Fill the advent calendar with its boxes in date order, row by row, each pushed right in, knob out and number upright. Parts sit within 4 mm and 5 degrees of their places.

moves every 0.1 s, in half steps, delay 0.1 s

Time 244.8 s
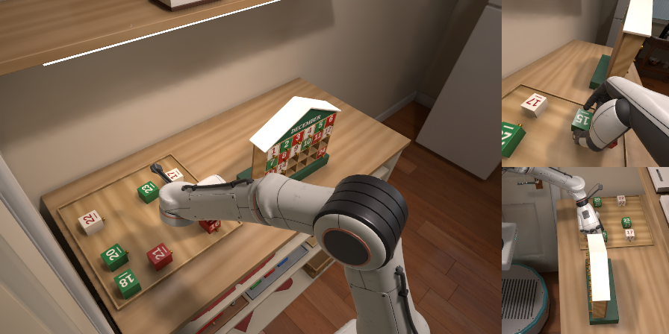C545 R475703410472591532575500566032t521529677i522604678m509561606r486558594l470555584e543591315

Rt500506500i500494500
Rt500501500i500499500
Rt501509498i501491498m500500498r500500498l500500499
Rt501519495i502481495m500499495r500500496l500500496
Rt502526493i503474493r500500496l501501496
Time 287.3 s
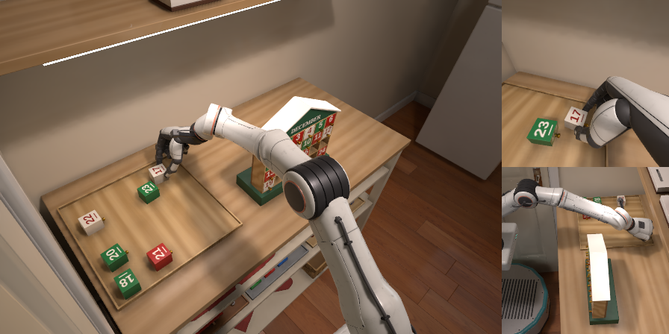C545 R441702446466591475441500581020t522536676i521595678m509562599r486557588l470556579e539617352

R511442488502510497500m500500496r499501496l500501497
R529446462500518490500m500500496r500501496l500501497
R551458436498526486500m500500496r500501496l500501497
R570464413498528483500m500501496r500501497l500501497
R579472401496526482500
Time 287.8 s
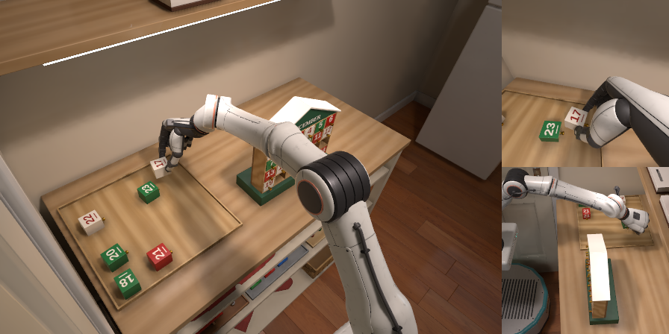C545 R449689436468593480455503589020t521537676i521596678m509562592r486558582l470558574e546599336

R582478397495524484500m500502498r499502498l500501499
R586482395494524485500
R591486398494522488500
R591488401496522489500
R598492409497524490500
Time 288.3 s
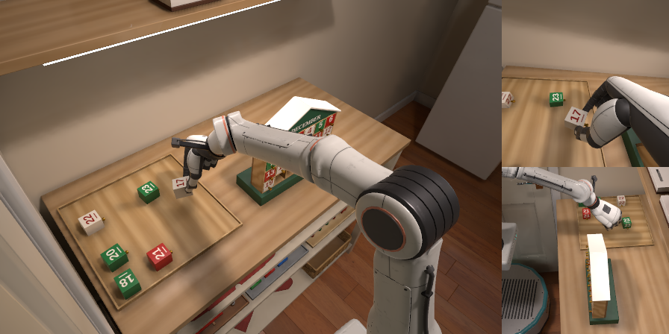C545 R471683409473595484478510597021t521537676i521596678m509564589r485560580l469559573e563584308

R607494417498526493500
R619494431498530496500
R630496450500534497500
R634498475500536497500
R634502498501538496500
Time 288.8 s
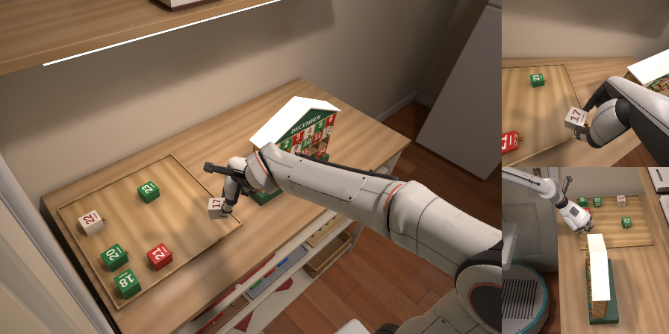C545 R501681391471595493506509599021t521537676i521596678m509564589r485560580l469559573e583582283

R629502524502538497500
R624500545504536495500
R622498561505536494500
R614498571506534495500
R610498580505534496500
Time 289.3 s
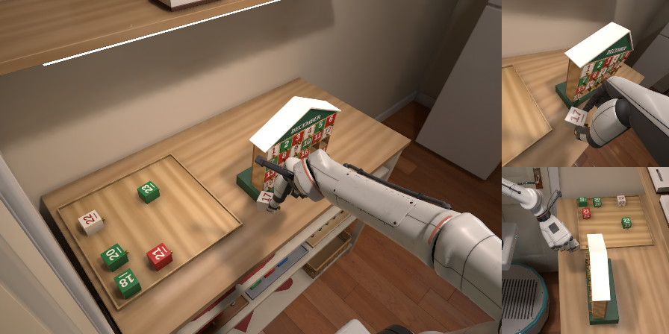C545 R534681401471596507539505592021t521537676i521596678m509564589r485560580l469559573e582583276

R607498585507534498500
R603498589510532497500
R597498590510530500500
R589498594510528503500
R578500593512524504500
